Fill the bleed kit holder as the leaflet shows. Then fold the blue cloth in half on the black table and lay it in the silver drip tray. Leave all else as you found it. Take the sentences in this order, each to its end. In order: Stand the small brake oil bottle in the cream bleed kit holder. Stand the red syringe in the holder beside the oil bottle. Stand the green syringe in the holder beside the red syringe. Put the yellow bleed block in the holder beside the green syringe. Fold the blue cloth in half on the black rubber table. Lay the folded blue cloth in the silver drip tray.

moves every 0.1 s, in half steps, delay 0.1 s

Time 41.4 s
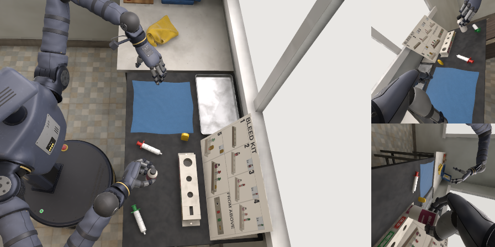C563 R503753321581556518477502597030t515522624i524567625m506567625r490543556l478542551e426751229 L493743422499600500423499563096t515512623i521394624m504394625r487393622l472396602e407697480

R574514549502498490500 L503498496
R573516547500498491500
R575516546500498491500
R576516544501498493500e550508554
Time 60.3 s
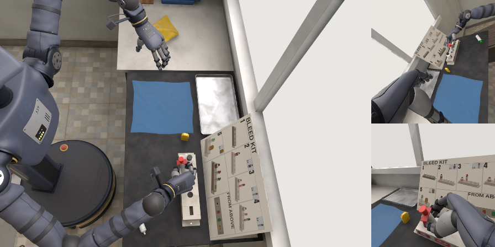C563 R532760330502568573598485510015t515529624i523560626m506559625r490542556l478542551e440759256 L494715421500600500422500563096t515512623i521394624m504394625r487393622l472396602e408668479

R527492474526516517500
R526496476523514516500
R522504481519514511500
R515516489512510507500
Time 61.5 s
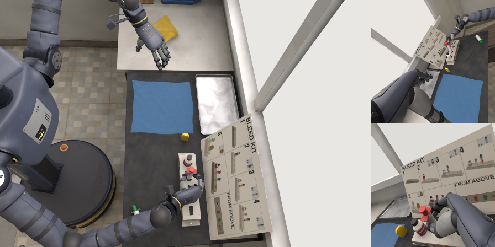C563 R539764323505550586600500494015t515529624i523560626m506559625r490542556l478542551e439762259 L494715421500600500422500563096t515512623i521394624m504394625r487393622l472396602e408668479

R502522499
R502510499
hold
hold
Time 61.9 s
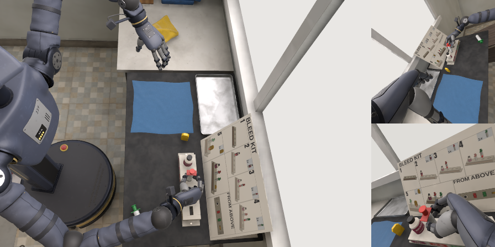C563 R540768323504551586600501494015t515529624i523560626m506559625r490542556l478542551e439763260 L494715421500600500422500563096t515512623i521394624m504394625r487393622l472396602e408668479

hold
R500500500498500501500
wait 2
R498502501
hold
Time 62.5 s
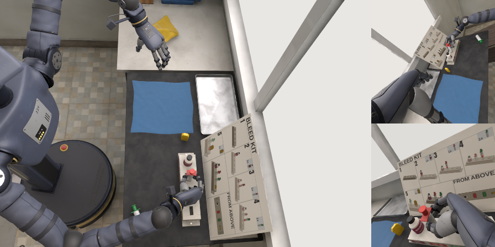C563 R540768323504552585600502494015t515529624i523560626m506559625r490542556l478542551e439763260 L494715421500600500422500563096t515512623i521394624m504394625r487393622l472396602e408668479

R500502500
R500502500
R500502500
R500502500
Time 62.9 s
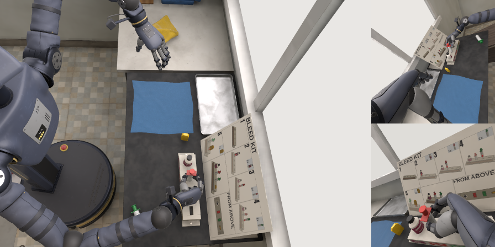C563 R540768323504552585600502494015t515529624i523560626m506559625r490542556l478542551e439763260 L494715421500600500422500563096t515512623i521394624m504394625r487393622l472396602e408668479

R499502498
R499504498
hold
R500504500
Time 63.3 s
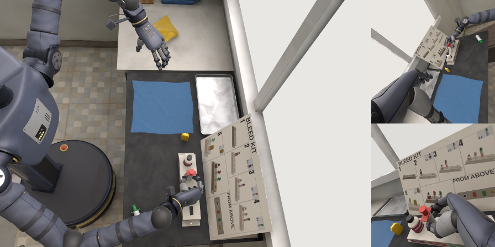C563 R540769323504552585600502494015t515529624i523560626m506559625r490542556l478542551e439763260 L494715421500600500422500563096t515512623i521394624m504394625r487393622l472396602e408668479

R501508502
R498510501
R498510501
R500510500
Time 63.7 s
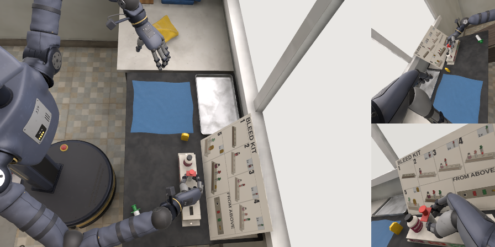C563 R540771323504552585600502494015t515529624i523560626m506559625r490542556l478542551e438764260 L494715421500600500422500563096t515512623i521394624m504394625r487393622l472396602e408668479

R500512500
R500512500
R500510500
R500508500
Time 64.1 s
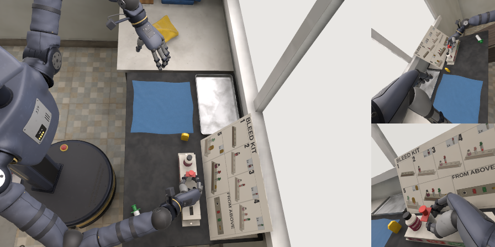C563 R540773323504552585600502494015t515529624i523560626m506559625r490542556l478542551e438765261 L494715421500600500422500563096t515512623i521394624m504394625r487393622l472396602e408668479

R500506500
hold
R500506500
hold
hold
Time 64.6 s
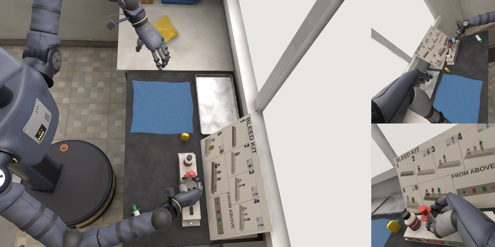C563 R540774323504552585600501494015t516529624i523560626m507559625r490542556l478542551e438765261 L494715421500600500422500563096t515512623i521394624m504394625r487393622l472396602e408668479

R500500500500500500500
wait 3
Rt500514496i499493498m499495498r500501499
R500504500t500506498i500497499m500498499
R500506500t500499500i500501500m500501500r500499500
Rt500498500i500502500m500502500r500499500
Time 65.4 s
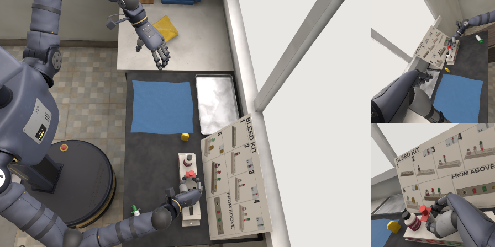C563 R540774323504552585600501494016t515529624i524560626m506560625r490543556l478542551e438765261 L494715421500600500422500563096t515512623i521394624m504394625r487393622l472396602e408668479

Rt500497500i499503500m500503500
Rt500496500i500504500m500504500
Rt500490500i500512500m500513500r500499504l500500502
Rt499490500i500514500m500514500l501498505
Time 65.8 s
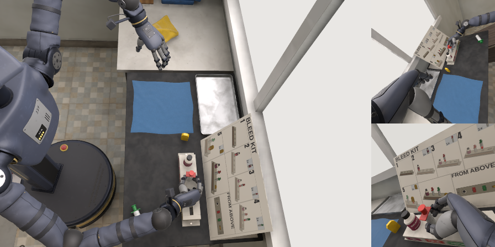C563 R540775323504552585600501494022t516526624i523564626m506563625r490541556l478542551e438766261 L494715421500600500422500563096t515512623i521394624m504394625r487393622l472396602e408668479

Rr500499507l500499503
Rm500505500l501498505
Rt500499500m500502500r500500504l500499504
hold
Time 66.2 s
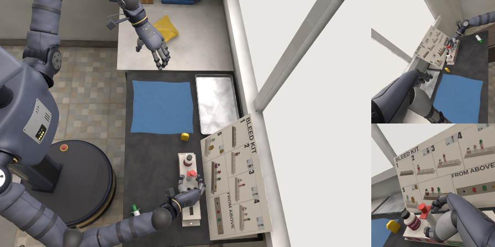C563 R540775323504552585600501494046t515516624i523577626m506576625r490540563l478540556e438766261 L494715421500600500422500563096t515512623i521394624m504394625r487393622l472396602e408668479

Rr500500502
Rl501500501
hold
hold
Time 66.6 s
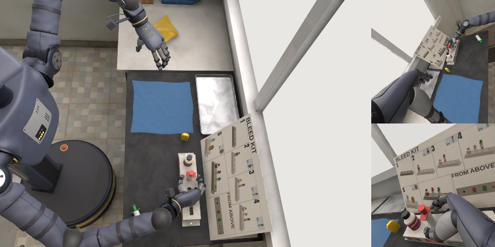C563 R540775323504552585600501494046t515516624i523578626m506577625r490540565l478539559e438766261 L494715421500600500422500563096t515512623i521394624m504394625r487393622l472396602e408668479

R498498496
R498484486
R498468472
R495450456496500500500
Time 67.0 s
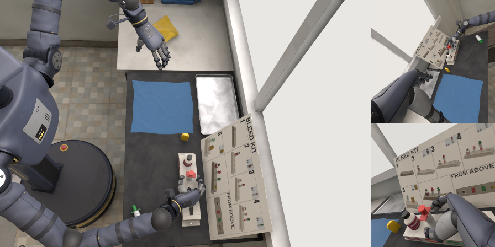C563 R540772321504552585600501494046t515516624i523578626m506577625r490540566l479539559e437764259 L494715421500600500422500563096t515512623i521394624m504394625r487393622l472396602e408668479

R488444446490498498500
R477458456480494496500
R466484470472492493500
R464498480467492491500
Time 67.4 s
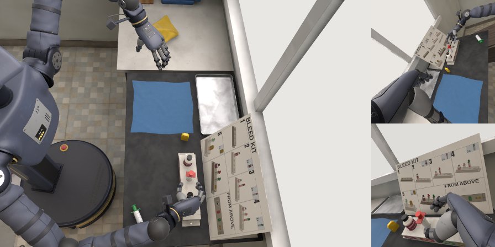C563 R537763312504559581600499496046t515516624i523578626m506577625r490540566l479539559e436760253 L494715421500600500422500563096t515512623i521394624m504394625r487393622l472396602e408668479

R461504483467492491500
R462504485467492491500
R462506485465492492500
R462506485465492492500
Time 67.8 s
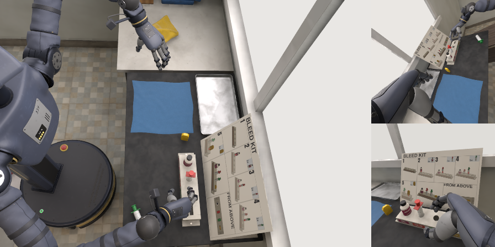C563 R528764307504577564600492502046t515516624i523578626m506577625r490540566l479539559e432756246 L494715421500600500422500563096t515512623i521394624m504394625r487393622l472396602e408668479

R462506485467492491500
R460506486467492491500
R460506486467492491500
R462506485467492491500
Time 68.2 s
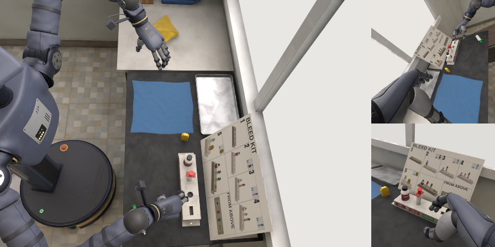C563 R520766303507591542599488511046t515516624i523578626m506577625r490540566l479539559e427753240 L494715421500600500422500563096t515512623i521394624m504394625r487393622l472396602e408668479

R462508485467492491500
R460508486465490492500
R460508486465490492500
R460508486467492491500
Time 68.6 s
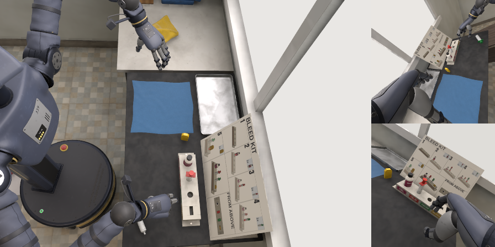C563 R511768299511598518597485521046t515516624i523578626m506577625r490540566l479539559e423750236 L494715421500600500422500563096t515512623i521394624m504394625r487393622l472396602e408668479

R460508486468492493500
R460510486468492493500
R462510485467492491500e484486485
R461510488465492492500e487486486
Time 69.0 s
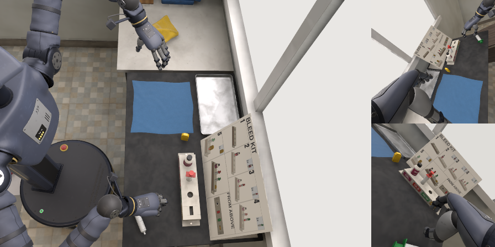C563 R501770294518598491594486531046t515516624i523578626m506577625r490540566l479539559e418747232 L494715421500600500422500563096t515512623i521394624m504394625r487393622l472396602e408668479

R460510486465492492500
R463510487468494493500
R465510488470494492500
R471520490477494493500
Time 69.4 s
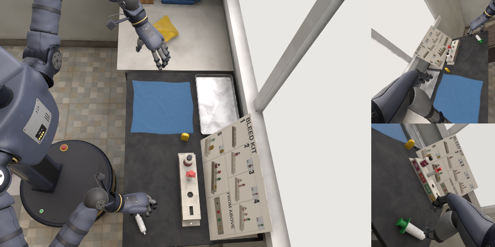C563 R494772290524592470591489539046t515516624i523578626m506577625r490540566l479539559e416746230 L494715421500600500422500563096t515512623i521394624m504394625r487393622l472396602e408668479

R479532492483496497500
R488534494490498498500
R497532499
R500522500
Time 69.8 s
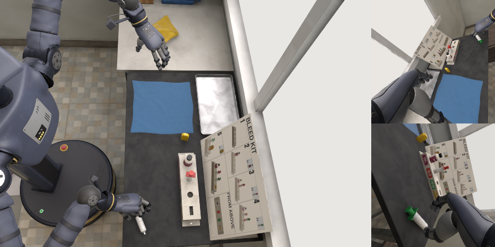C563 R490778288529586459590491543046t515516624i523578626m506577625r490540566l479539559e412747229 L494715421500600500422500563096t515512623i521394624m504394625r487393622l472396602e408668479

R500510500
R500502500
hold
hold
R500510500
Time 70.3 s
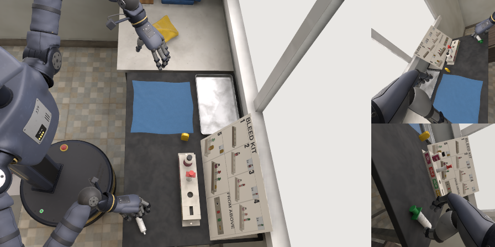C563 R490781288529586459590491543046t515516624i523578626m506577625r490540566l479539559e411748229 L494715421500600500422500563096t515512623i521394624m504394625r487393622l472396602e408668479

R500522500
R500530500
R500534500
R500528500
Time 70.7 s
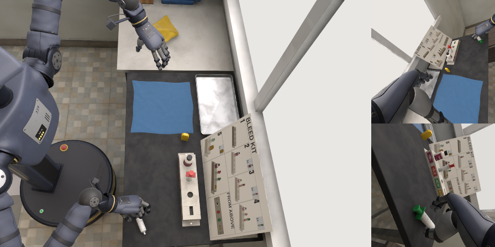C563 R490785288529586459590491543046t515516624i523578626m506577625r490540566l479539559e411750230 L494715421500600500422500563096t515512623i521394624m504394625r487393622l472396602e408668479

R497520499
R500510500
hold
R500500500t500501500
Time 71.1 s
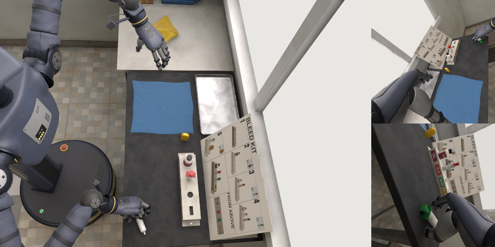C563 R489789288529586459590491543047t515516624i523578626m506577625r490540566l479539559e409752230 L494715421500600500422500563096t515512623i521394624m504394625r487393622l472396602e408668479

hold
Rt500505500i500495500m500496500
Rt500505500i500494500m500495500
Rt500505500i500494500
Rt500504500i500494500m500495500
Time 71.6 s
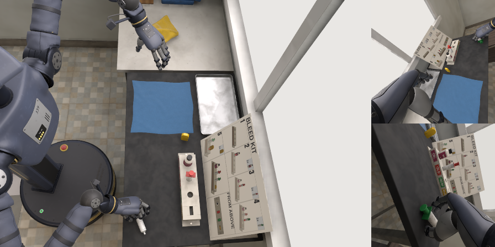C563 R489789288529586459590491543038t515520624i523573626m506573625r490540566l479539559e409752230 L494715421500600500422500563096t515512623i521394624m504394625r487393622l472396602e408668479

Rt500504500i500494500m500495500
Rt500504500i500494500m500495500
Rt500504500i500494500m500495500
Rt500504500i500494500m500495500
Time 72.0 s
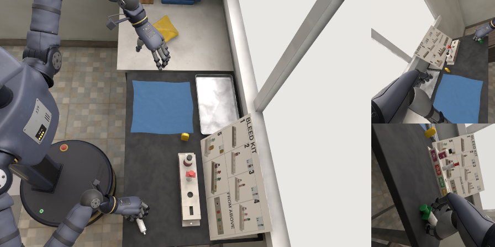C563 R489789288529586459590491543028t515524624i523566626m506568625r490540566l479539559e409752230 L494715421500600500422500563096t515512623i521394624m504394625r487393622l472396602e408668479

Rt500505500i500493499m500495500
Rt500505500i500493499m500495500
Rt500505500i500493499m500495500
Rt500500499i500499500m500495500
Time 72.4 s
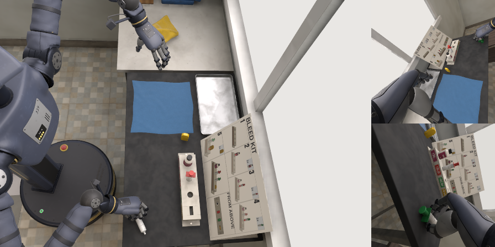C563 R490789288529586459590491543019t515528625i524561626m506562625r490540566l479539559e409752230 L494715421500600500422500563096t515512623i521394624m504394625r487393622l472396602e408668479

Rt500505499i500497499m500499499
Rt501512497i499494498m500497498r500500498l500500499
Rt502519495i499491497m499495497r500500497l500500497
Rt502519495i498490497m499493497
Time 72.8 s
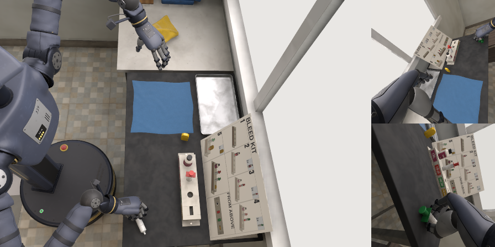C563 R490789288529586459590491543017t515529625i524560626m507561625r490540565l479539559e409752230 L494715421500600500422500563096t515512623i521394624m504394625r487393622l472396602e408668479

Rm499492497r500500497
Ri498489496r500500497l501501498
R499498498l501501498
R499478498r500500497l501501498
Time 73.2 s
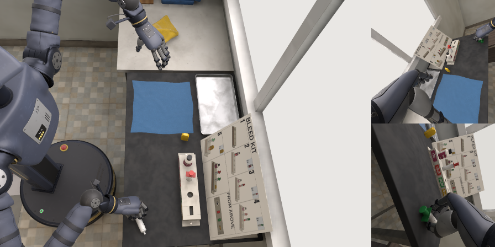C563 R489789288529586459590491543015t515530624i524560626m506561625r490540561l479540556e409752230 L494715421500600500422500563096t515512623i521394624m504394625r487393622l472396602e408668479

R502454499t502515496i499491497m500494498l500500498
R508434503505500502500t501513496i499492497m500495498r500501497l500500498
R513426505511502504500l500500498
R526444508520504506500r500501498l500501498e524476500
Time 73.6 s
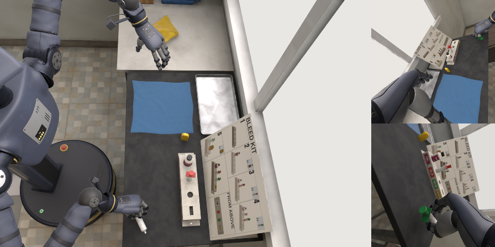C563 R491776289527588462590490542016t515529625i524559625m506560625r490541558l479540553e413747229 L494715421500600500422500563096t515512623i521394624m504394625r487393622l472396602e408668479

R536468512528506509500i498493498r500501498
R540480510533506509500
R540484510536506510500
R540486510534506511500r499502499l500501499
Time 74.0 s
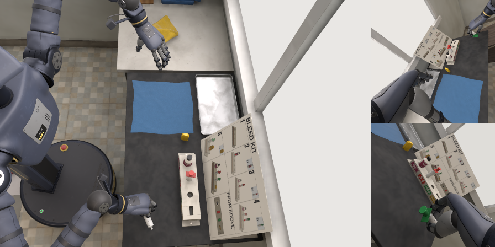C563 R498772291521596480592488536016t515529624i523560626m506560625r490541556l478541551e416745230 L494715421500600500422500563096t515512623i521394624m504394625r487393622l472396602e408668479

R540486510533506509500
R540486510533506509500
R540486510533508509500
R540486510533508509500
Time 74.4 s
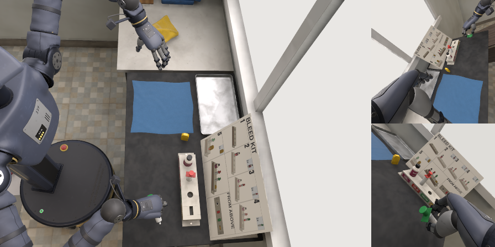C563 R507769294513599504595486529016t515529624i523560626m506560625r490543556l478542551e420746232 L494715421500600500422500563096t515512623i521394624m504394625r487393622l472396602e408668479

R538488511533506509500
R538488511533506509500
R540488510535506508500
R540488510533506509500
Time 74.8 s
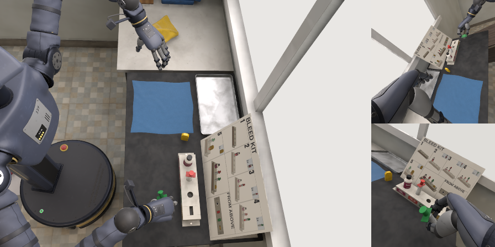C563 R515766298507595529597487520016t515529624i523560626m506560625r490543556l478542551e424748236 L494715421500600500422500563096t515512623i521394624m504394625r487393622l472396602e408668479

R538490511533508509500
R538490511533508509500
R538490511533506509500
R538490511533506509500
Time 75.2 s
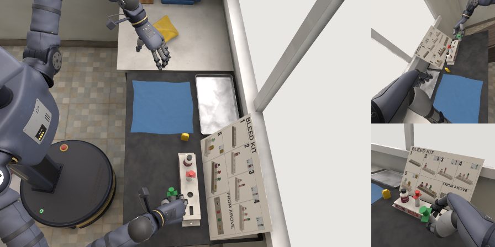C563 R524763301503585552599490512016t515529624i523560626m506560625r490543556l478542551e429751240 L494715421500600500422500563096t515512623i521394624m504394625r487393622l472396602e408668479

R538490511533508509500
R538492511533508509500
R538492511533506509500
R536492512530506508500
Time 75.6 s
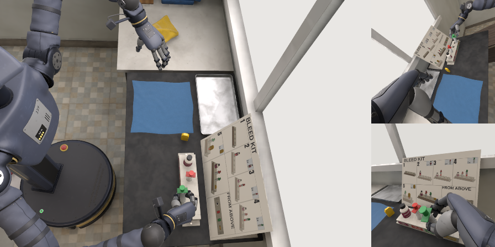C563 R533760304500567575600495504016t515529624i523560626m506560625r490543556l478542551e435755248 L494715421500600500422500563096t515512623i521394624m504394625r487393622l472396602e408668479

R534492511528506509500
R527502510525506506500
R520512506520504504500
R511522504511502504500
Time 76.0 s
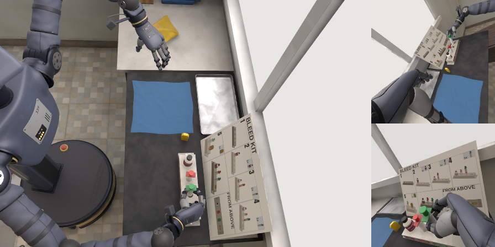C563 R539759307500553585600499501016t515529624i523560626m506560625r490543556l478542551e438757253 L494715421500600500422500563096t515512623i521394624m504394625r487393622l472396602e408668479

R504526503
R500520500
R499508498
R500502500
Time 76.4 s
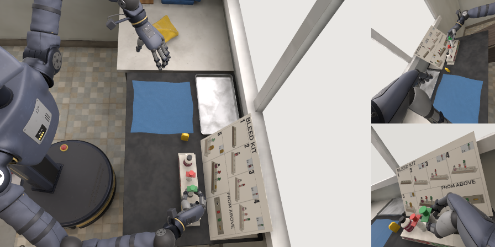C563 R540764307500550587600500500016t515529624i523560626m506560625r490543556l478542551e439759255 L494715421500600500422500563096t515512623i521394624m504394625r487393622l472396602e408668479

hold
hold
hold
R503510501495500504500
R506520499493500508500
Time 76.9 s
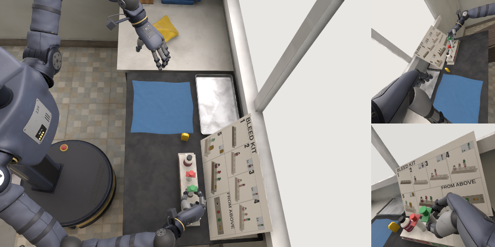C563 R540764307500551586600501500016t515529624i523560626m506560625r490543556l478542551e439759255 L494715421500600500422500563096t515512623i521394624m504394625r487393622l472396602e408668479

R506516499e506490499
R503510501499500503500
hold
hold
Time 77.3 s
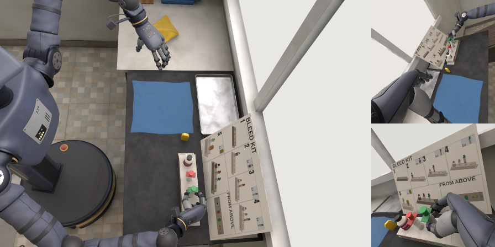C563 R541768307498553585600505500016t515529624i523560626m506560625r490543556l478542551e440758255 L494715421500600500422500563096t515512623i521394624m504394625r487393622l472396602e408668479

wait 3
R497500499
hold
R500502500
hold
